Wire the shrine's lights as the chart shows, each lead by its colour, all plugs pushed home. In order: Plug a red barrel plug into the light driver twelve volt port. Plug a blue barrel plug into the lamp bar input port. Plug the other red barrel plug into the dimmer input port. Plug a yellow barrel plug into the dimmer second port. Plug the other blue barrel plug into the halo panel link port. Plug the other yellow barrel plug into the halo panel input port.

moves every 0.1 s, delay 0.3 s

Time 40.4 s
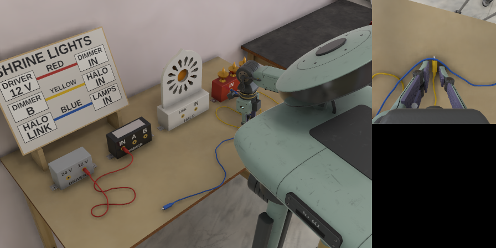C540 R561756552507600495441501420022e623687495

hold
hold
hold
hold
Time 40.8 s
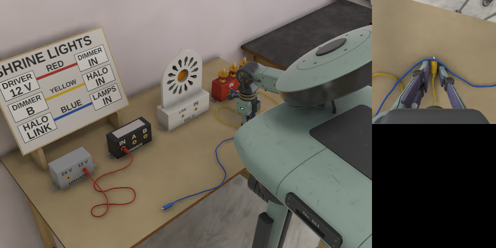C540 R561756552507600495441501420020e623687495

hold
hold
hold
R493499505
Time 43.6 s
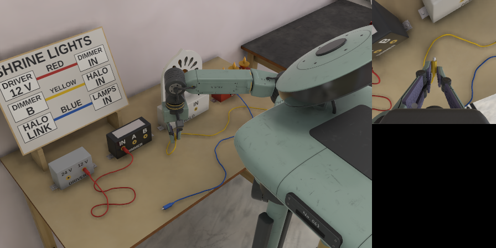C540 R489741523498600509595500530012e582687518

R478513506500487501500
R484513509
R489510509500498501500
R495505505
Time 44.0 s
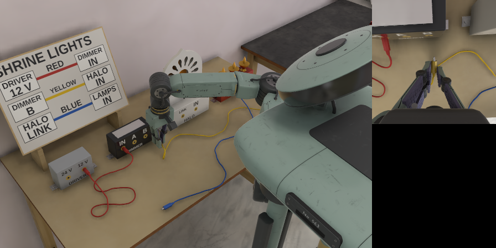C540 R476745521495600507578499563012e570690521

hold
R500500500501500500500
hold
R500500501
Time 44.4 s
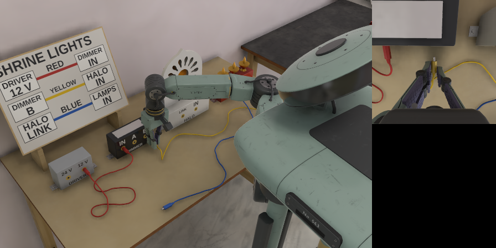C540 R472748524494600507575500566012e566693521

R499500502
R497500504500499500500
R496500505
R496500505
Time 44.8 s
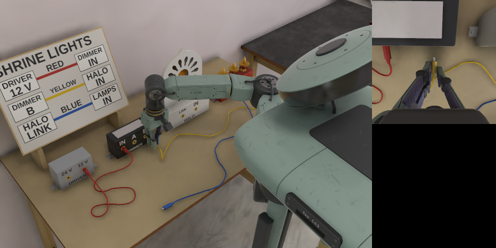C540 R472748524494600507575500566012e566693521

R496500505500499500500
R496500505
R495500505
R495500505500500500500
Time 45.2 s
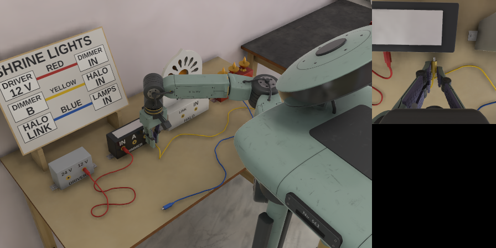C540 R471748526494600507575500567012e564693522

R495500505
R496500505
R495500506
R494500507
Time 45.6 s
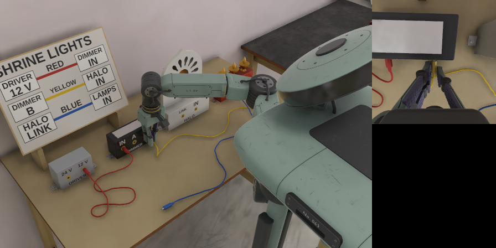C540 R469748528494600507574500567012e562693522

R494500508
R494501508
R497501505
R500501501
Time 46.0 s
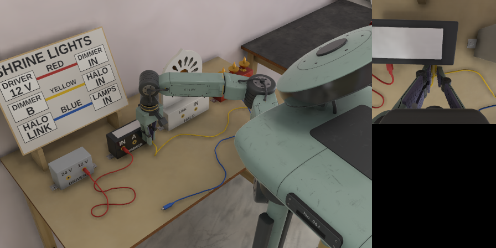C540 R467748529495600506574500567012e560693522

R501500500
hold
hold
R500500501500500500516
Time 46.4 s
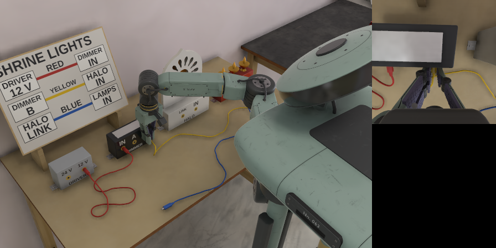C540 R467748530494600507574500567012e560693522

hold
hold
hold
hold
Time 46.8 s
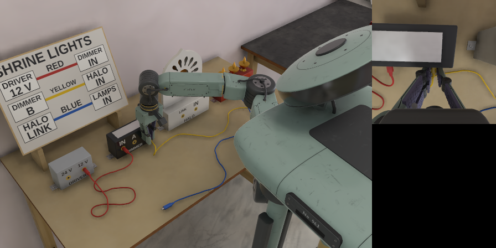C540 R467748530494600507574500567015e560693522

hold
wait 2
R502492497
R505483494
R507477489500497500500
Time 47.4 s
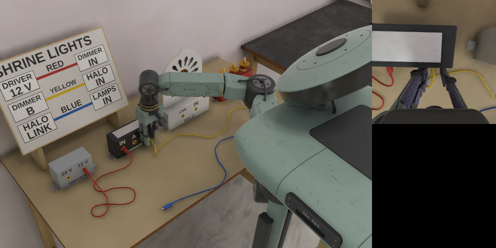C540 R467748530494600507574500567028e560693522

R509478481500492500500
R511486470500482500500e512498499
R514494457500473500500e514505500
R516500446499464500500
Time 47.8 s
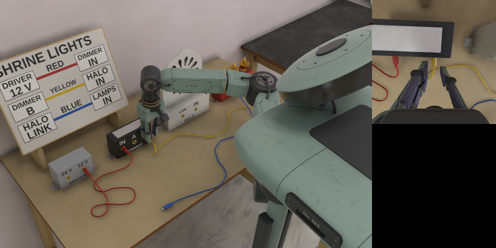C540 R469741527494600507572500569028e562690521

R518501440499459499500
R519502436499457499500
R519502436499457500500
R519502438499459500500
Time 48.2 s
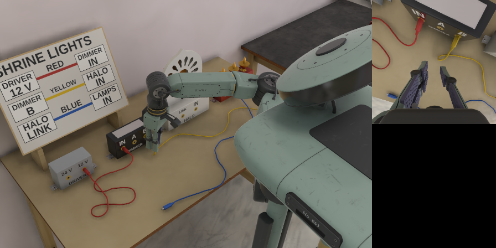C540 R475739509491600504539500592028e568690521

R518502441499461499500
R515504449499468499500
R513506456499474499500
R511509463499483500500
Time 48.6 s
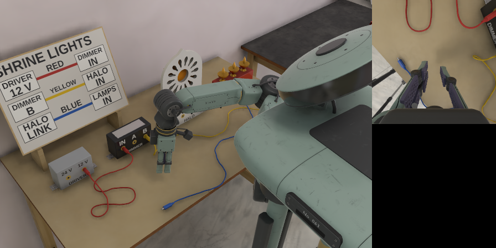C540 R483739483491600499481499598028e569693521

R509511470499489500500
R507511479
R504509485
R502505493
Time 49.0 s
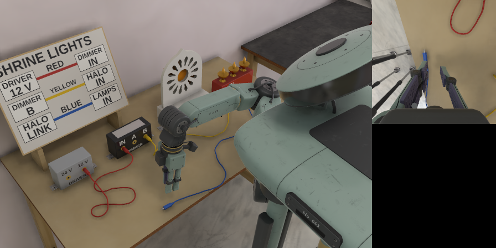C540 R488742466492600496451499587028e565695522

hold
hold
R500500500500499500500
hold
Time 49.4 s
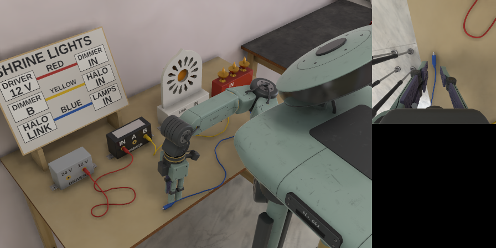C540 R489745461492600496448500586028e562697522

hold
R499506499
R498513499
R498517499
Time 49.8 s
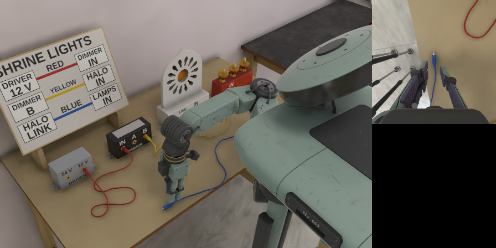C540 R489745461492600495448500585028e562697522

R498517499
R498515499
R499513499
R499511499
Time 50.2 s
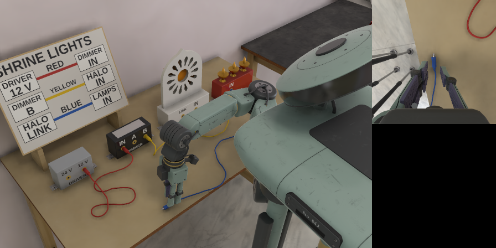C540 R489750461493600495448500585028e561699522

R500509499
hold
hold
hold
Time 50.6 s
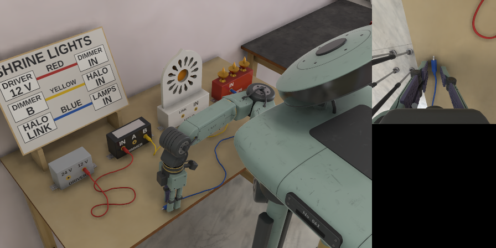C540 R488756460492600495448500585028e561701522

R500500500500500500472
hold
hold
hold
hold
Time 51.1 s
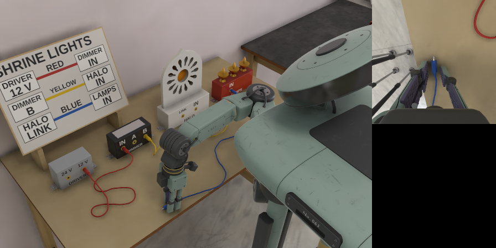C540 R488756460492600495448500585027e561702522

hold
hold
hold
hold
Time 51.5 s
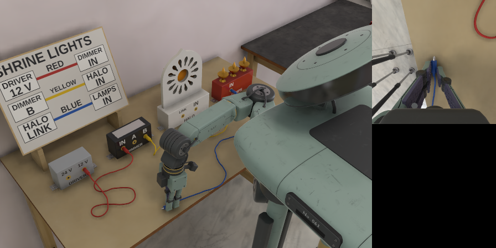C540 R488756460492600495448500585012e561702522

hold
R500490500
R500479501
R502468507500503500500
R504465517500508499500
R509474535500516499500
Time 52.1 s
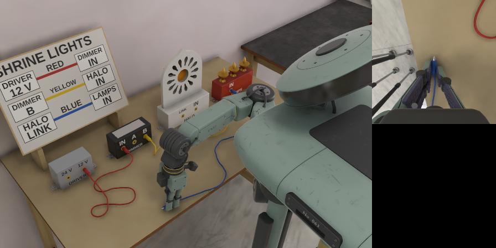C540 R488755460492600495448500585012e561701522

R513487551500523499500
R517495561500528500500
R518499563500529500500
R518500564501529500500
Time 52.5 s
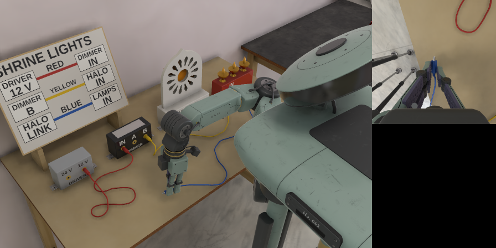C540 R490743467492600497457500590012e567695522

R517500565501530500500
R518500565501530500500
R518500565501530499500
R518500565501530499500
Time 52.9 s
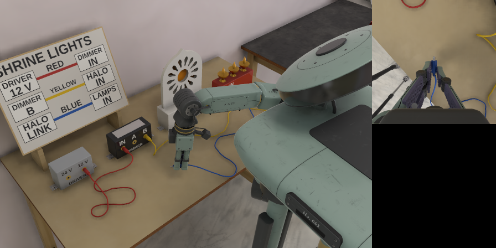C540 R497741492491600499496501600012e588697517

R517500564501529500500
R517500563501528500500
R514501557501526500500
R508504548501520499500
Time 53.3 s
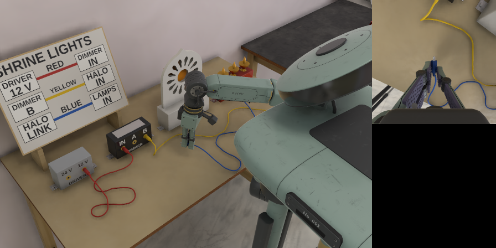C540 R504741519492600502537501593012e598696513

R502508540501515499500
R496511532501510500500
R493513526501507500500
R491513518
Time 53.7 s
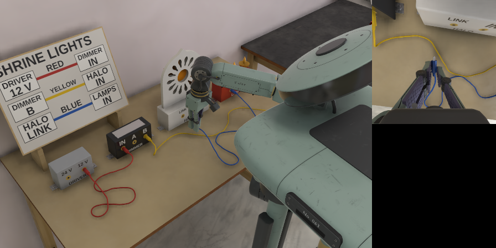C540 R510742542494600505567501574012e599696513

R491511512501501500500
R494506506
hold
hold
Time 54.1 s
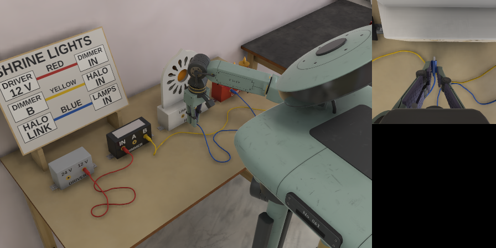C540 R508747553495600505575500566012e594697515

hold
hold
R498500503
R495500505500501500500
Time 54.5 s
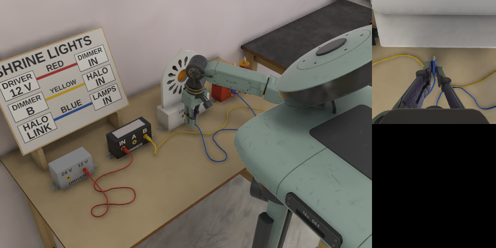C540 R507748555494600506575500566012e593698516

R494500506
R494500506501501500500
R495499506
R495499506
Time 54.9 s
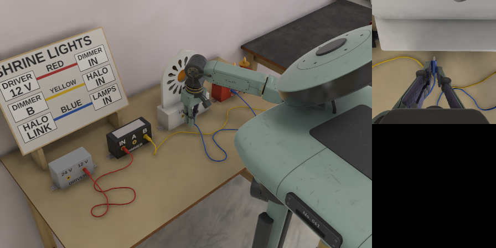C540 R506748556494600506576500565012e592698516

R495500506
R495500505
R495500506
R494500507
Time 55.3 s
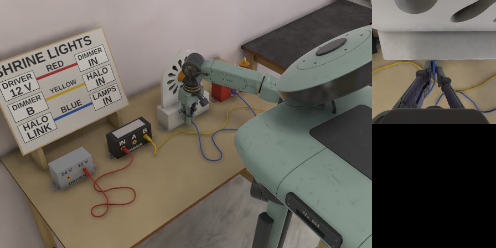C540 R504748559495600507576500565012e589697517

R493501508
R493501508
R497501504
R500501501
